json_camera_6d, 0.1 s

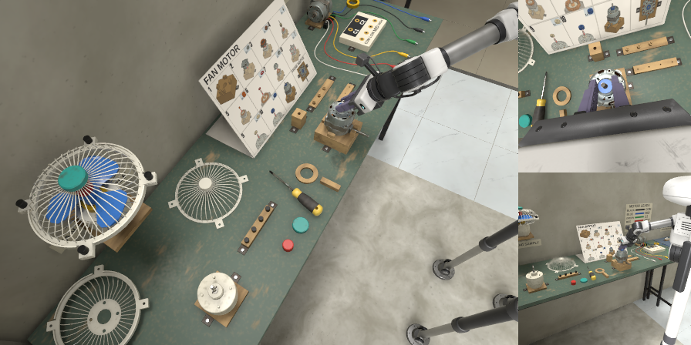R 239 -195 977, -47 12 87, 53 -75 40, 25. Base. Camera 913, -6 -50 -87
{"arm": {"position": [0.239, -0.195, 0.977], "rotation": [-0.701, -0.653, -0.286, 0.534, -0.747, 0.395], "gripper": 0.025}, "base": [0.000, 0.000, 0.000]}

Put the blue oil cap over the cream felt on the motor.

{"arm": {"position": [0.239, -0.195, 0.977], "rotation": [-0.701, -0.653, -0.286, 0.534, -0.747, 0.395], "gripper": 0.040}, "base": [0.000, 0.000, 0.000]}
